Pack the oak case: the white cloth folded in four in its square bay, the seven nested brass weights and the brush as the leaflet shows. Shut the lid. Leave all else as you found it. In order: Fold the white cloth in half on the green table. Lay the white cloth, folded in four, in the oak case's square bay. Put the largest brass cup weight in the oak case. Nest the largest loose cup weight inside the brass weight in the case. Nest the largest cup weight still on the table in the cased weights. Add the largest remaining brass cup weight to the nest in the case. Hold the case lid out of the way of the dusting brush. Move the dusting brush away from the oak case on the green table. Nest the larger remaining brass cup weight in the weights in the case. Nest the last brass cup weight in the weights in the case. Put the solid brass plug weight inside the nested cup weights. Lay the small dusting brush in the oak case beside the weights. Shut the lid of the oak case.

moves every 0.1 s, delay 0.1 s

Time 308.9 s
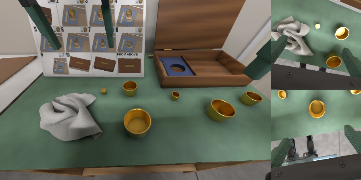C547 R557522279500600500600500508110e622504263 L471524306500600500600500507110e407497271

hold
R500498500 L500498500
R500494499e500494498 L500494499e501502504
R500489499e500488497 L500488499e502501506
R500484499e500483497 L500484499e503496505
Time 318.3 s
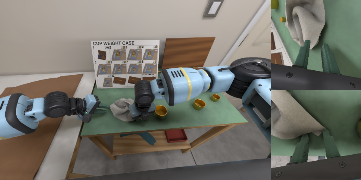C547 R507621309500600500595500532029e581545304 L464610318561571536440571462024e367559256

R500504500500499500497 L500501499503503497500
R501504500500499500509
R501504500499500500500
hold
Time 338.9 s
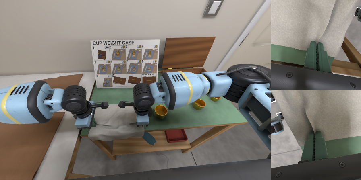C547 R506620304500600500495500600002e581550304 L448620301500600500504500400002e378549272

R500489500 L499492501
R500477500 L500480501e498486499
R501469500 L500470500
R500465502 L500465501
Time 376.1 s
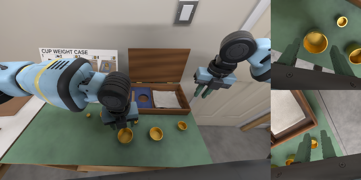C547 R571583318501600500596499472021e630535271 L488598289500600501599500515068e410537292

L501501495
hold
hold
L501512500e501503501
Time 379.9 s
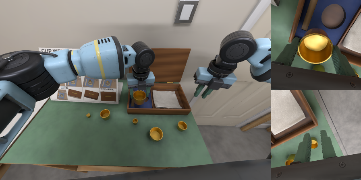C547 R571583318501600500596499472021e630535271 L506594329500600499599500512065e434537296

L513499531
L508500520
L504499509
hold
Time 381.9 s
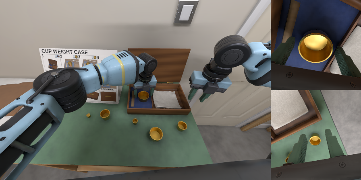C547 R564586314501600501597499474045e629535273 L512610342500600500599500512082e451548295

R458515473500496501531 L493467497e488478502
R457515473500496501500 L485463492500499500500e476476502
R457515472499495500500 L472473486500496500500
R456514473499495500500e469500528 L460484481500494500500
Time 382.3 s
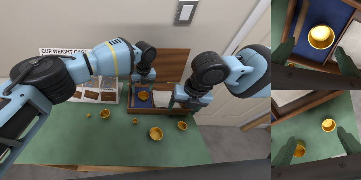C547 R545592302501600501598500480083e621536282 L508596339500600501599500514082e445540296

R457515473499496501500e465502527 L454493478499494500500
R460514474500496501500e463504525 L453493477499494500500
R467512478500496501500 L453494476499494500500
R475508484500497500500 L453494476499494500500
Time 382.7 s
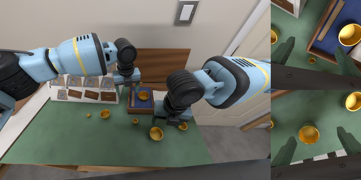C547 R528599291500600500599500487083e606537294 L488592330500600501597499523082e422535295

R487504492 L453494476499493500500
R496502497 L453494476499493501500e453493479
L453494476499494501500
L453493476499494500500
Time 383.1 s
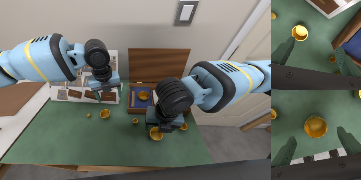C547 R523600288501600500599499489083e598538298 L468590320500600501595500532082e400534287

L453494477499494500500
L455494478500494500500
R500499501 L463495481500496500500
L473497486499497501500
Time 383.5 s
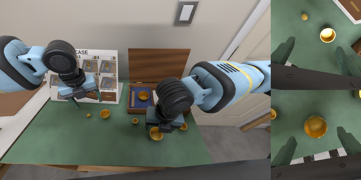C547 R523601288500600500599500489083e598538298 L448587310501600501592499540082e381534274

L486499493499498501500
L496500498
Le499497499
hold
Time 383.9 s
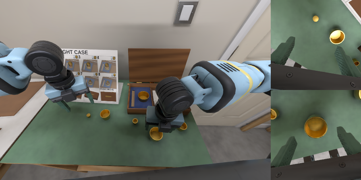C547 R523600288500600500599500489083e598538298 L443586307500600500591500542082e375534269

hold
hold
hold
R500511500
R500520500
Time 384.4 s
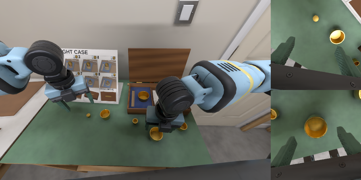C547 R523600288500600500599500489083e598538298 L443586307500600500591500542082e376533269

R500522500
R500519500
R500517500
R500515500
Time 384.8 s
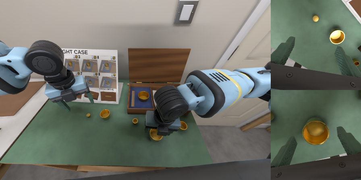C547 R523609288500600500599500489083e598544298 L443586307500600500591500542082e376533269

R500509500
hold
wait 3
R499500500
hold
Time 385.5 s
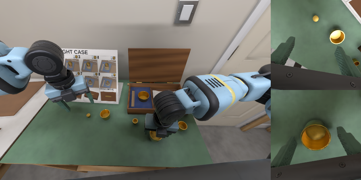C547 R523613288500600500599500489083e598546298 L443586307500600500591500542082e376533269

hold
hold
R500499499500500500460
R500499500500500500460
R500500500500500500460
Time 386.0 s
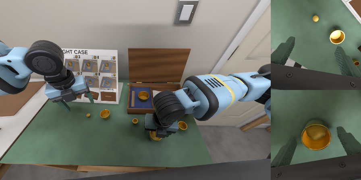C547 R522612288500600500599500489079e597546298 L443586307500600500591500542082e376533269

R500500500500500500460
R500500500500500500490
R500500500500500500490
R500500500500500500490
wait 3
R500494500e500493500
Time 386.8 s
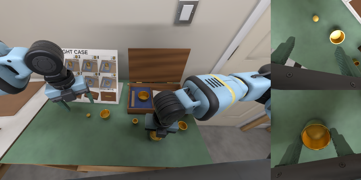C547 R522612288500600500599500489057e598546298 L443586307500600500591500542082e376533269

R500483500e501487500
R499470502e502481500
R499459506e502475498
R496461519
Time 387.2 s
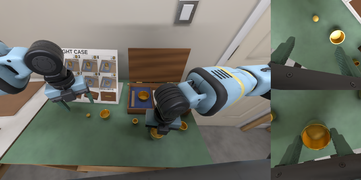C547 R522603288500600500599500489057e598541298 L443586307500600500591500542082e376533269

R493476536
R491492547
R489497552
R489500552
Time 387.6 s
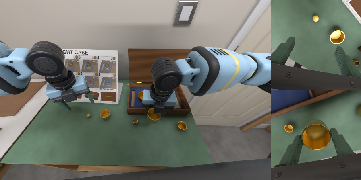C547 R519595305500600499599500489057e596536299 L443587308500600500591500542082e376533269

R490501552e483501507
R490501552e481500507
R490500552e478501507
R490499546e478502506
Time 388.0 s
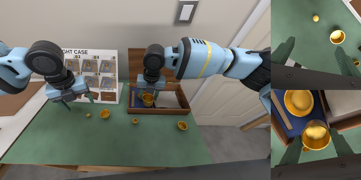C547 R515595327500600499599500489057e588537302 L443586307500600500591500542082e376533269

R492500536e480502505
R495501524e486500503
R498500511
R500499502
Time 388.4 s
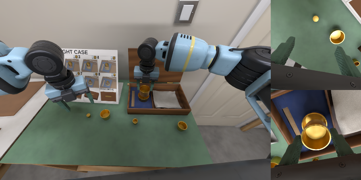C547 R512595341500600500599500489057e580537304 L443586307500600500591500542082e376533269

R500499500500500501500
hold
R500500500500500500500
hold
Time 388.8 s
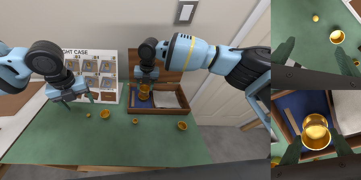C547 R512595341499600500599501489057e580537304 L443586307500600500591500542082e376533269

hold
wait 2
R499509500
R498519501
R498523501
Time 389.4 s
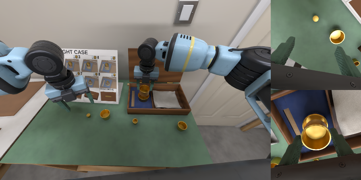C547 R512597341500600500599500489057e579538304 L443586307500600500591500542082e376533269

R499521501
R500517500
R500513499
R500506500
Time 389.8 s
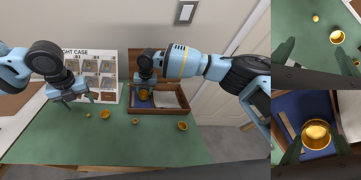C547 R511606341500600500599500489057e578543304 L443586307500600500591500542082e376533269

hold
hold
hold
R500500499500500500517 L510508504500503500492
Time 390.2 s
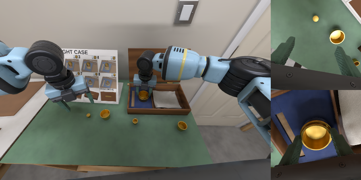C547 R511608341500600500599500489057e578544305 L443586307500600500591500542082e376533269

R500498500 L521518508500507500500
R501488500 L530526511500509500500
R503477499 L533528513500510500500
R512471493500501500500e516483496 L529525511500509500500
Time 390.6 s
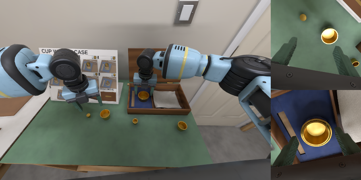C547 R512604341500600500599500489074e579543304 L452595311500600500595500532074e382536275

R524472485500502500500e527482493 L522518508500506500500e518506514
R536480478500502500500e541488487 L512509504501503500500
R543488474500503500500e546493483
R546492472499504500500e547495479 L500501499500501499500
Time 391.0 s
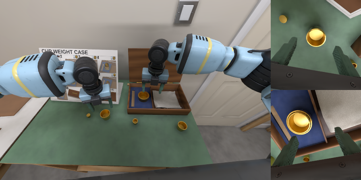C547 R523594334499600501599501486074e590537301 L460601314500600500597500525074e390539282

R546493471499503500500
R547493472499503500500 L499500500500500500500
R547493472499503499500 L500500500
R547493472499503499500
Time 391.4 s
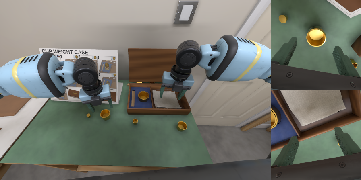C547 R543591322499600500598501481074e611536290 L460601314500600500597500524074e390540282

R547493471499504500500
R546493472500504500500
R544493473500503499500
R537494477499502499500
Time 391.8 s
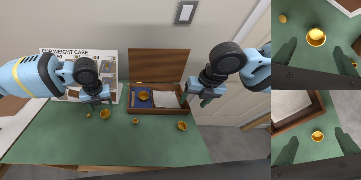C547 R563588309500600501597501476074e628537274 L460601314500600500597500524074e390540282

R527496483499502500500
R515498492
R505500498
hold
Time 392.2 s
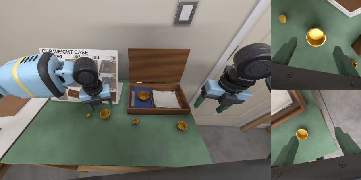C547 R573586303499600500596501474074e637538261 L460601314500600500597500524074e390540282

hold
L500510500
L500521501
R500500500 L500523501
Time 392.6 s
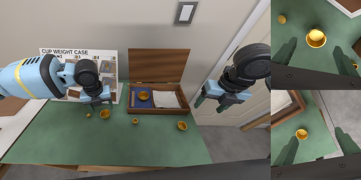C547 R573586303500600500596500474074e637538261 L460604314500600500597500524074e390540282

L500520501
L500517500
L501515500
L501509500
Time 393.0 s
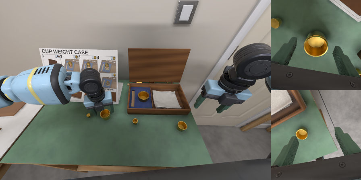C547 R573586303500600500596500474074e637538261 L460613314500600500597500524074e390545282

hold
hold
hold
L500500500500500500460
L500500500500500500460
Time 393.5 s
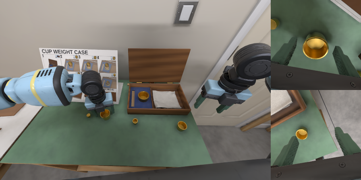C547 R573586303500600500596500474074e637538261 L460614314500600500597500524074e391547282

L500500500500500500460
L500500500500500500460
L500500500500500500490
L500500500500500500490
L500500500500500500490
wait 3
L500495500
L500485500
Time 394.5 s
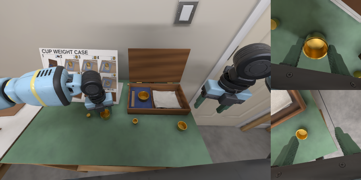C547 R573586303500600500596500474074e637538261 L460614314500600500597500524049e391547282

L501472501e499483500
Re500496500 L503461501e502478501
L512462506e510480506
L526473514e524486514
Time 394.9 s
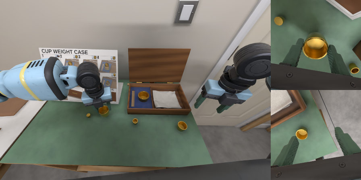C547 R573586303500600500596500474074e637537261 L461603314500600500597500524049e391541282

L537487520e536495520
L543494523e544498521
L543499523e544500518
L543500523e547501516
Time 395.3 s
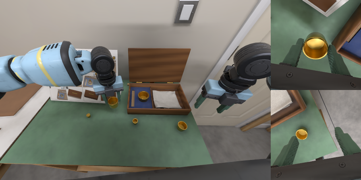C547 R573586303500600500596500474074e637537260 L475596322500600499597500524049e405537290

L543501523e547504513
L544500524e550502510
L543501523e552502507
L542501523e552504503
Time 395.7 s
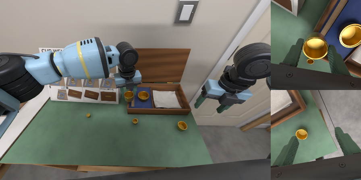C547 R573586303500600500596500474074e637537261 L494596332500600499597500524049e426538295

L537501520e549503500
L529501516
L518500510
L507501504
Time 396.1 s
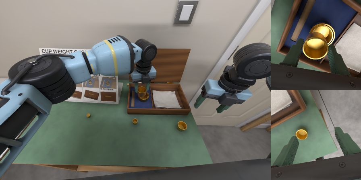C547 R573586303500600500596500474074e636537261 L510596340500600500597500524049e447539296

L501499502
hold
hold
L500509502
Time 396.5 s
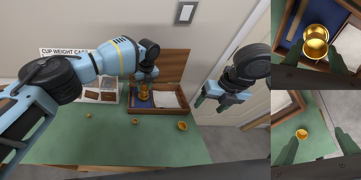C547 R573586303500600500596500474074e637537261 L512597341500600500597500524049e450540295

L499519504
L500523503
L500520501
L500516499
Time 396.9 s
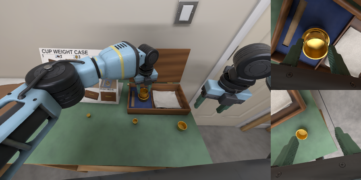C547 R573586303500600500596500474074e637537261 L512603342500600500597500524049e451543295

L500512499
L500506500
hold
hold
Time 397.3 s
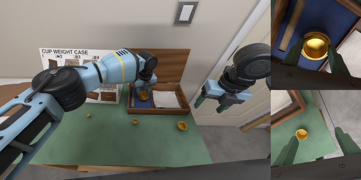C547 R573586303500600500596500474074e637537261 L512608342500600500597500524049e451547295

R490510496500500500492 L500500500500500500517
R478520493 L500498500
R470528490 L500488500
R467530489500501500500 L498477500
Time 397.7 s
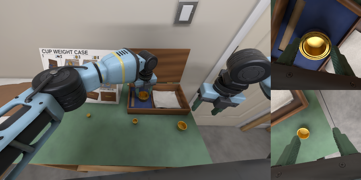C547 R568591302500600500596500474066e635538264 L512608342500600500597500524066e451546295

R470526490 L488471495500499500500e482480503
R478519493 L476471489499498500500
R488511496 L463479483499497500500
L456488479500497500500
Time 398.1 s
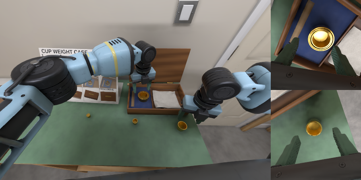C547 R556601298500600500596500473066e629541273 L507597340500600500597500526066e443539296

L452494477500497500500e441492494
R500499500 L451494477499496500500
L451493477499496500500
L451494476499496500500
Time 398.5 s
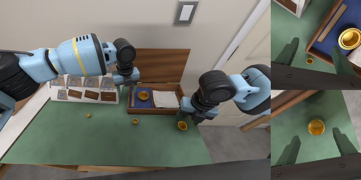C547 R555602298500600500596500473066e628542274 L487593331500600501595500530066e419536294

L451494476499497500500
L451494476499497501500e453495477
L451494477499496501500e454493473
L451494477499496500500
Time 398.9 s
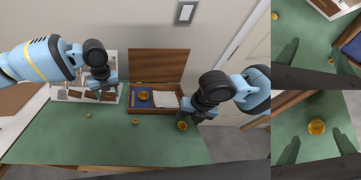C547 R555602298500600500596500473066e628542274 L466590321500600500594500535066e397534285

L452494477499496500500
L454494478500497500500
L462495481500498500500
L471497486499498501500
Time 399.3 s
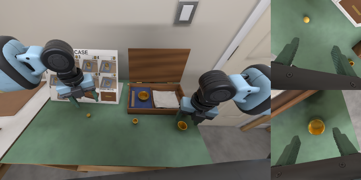C547 R555602298500600500596500473066e628542274 L445587311501600500592499540066e378534272

L485498493
hold
L500500500
hold
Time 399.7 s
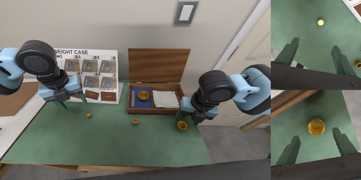C547 R555602298500600500596500473066e628542274 L438586307500600500591500542066e373534266

R500502500
R500510500
R501519500e499504501
R501521500
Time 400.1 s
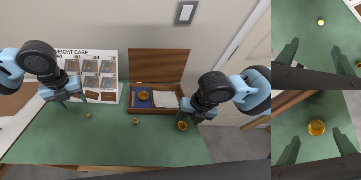C547 R555604298500600500596500473066e628543274 L438586307500600500591500542066e373534266

R501518501
R500517500
R500515500
R500509500
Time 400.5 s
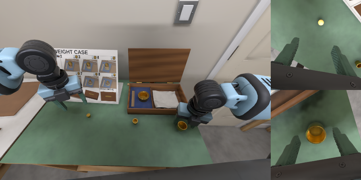C547 R556612298500600500596500473066e628545275 L438586307500600499591501542066e373534266

hold
hold
R500500500500500500460
R500500500500500500460
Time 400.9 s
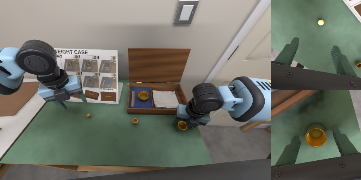C547 R556615298500600500596500473066e628546275 L438586307500600499591501542066e373534266

R500500500500500500460
R500500500500500500460
R500500500500500500490
R500500500500500500490
R500500500500500500490
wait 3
R500498500
R500489500
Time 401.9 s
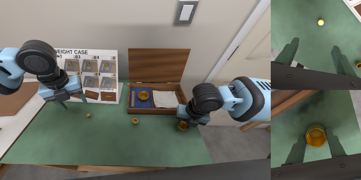C547 R556615298500600500596500473042e628546275 L438586307500600499591501542066e373534266

R500478500
R498466501
R493459506
R482468517500498499500e484482519
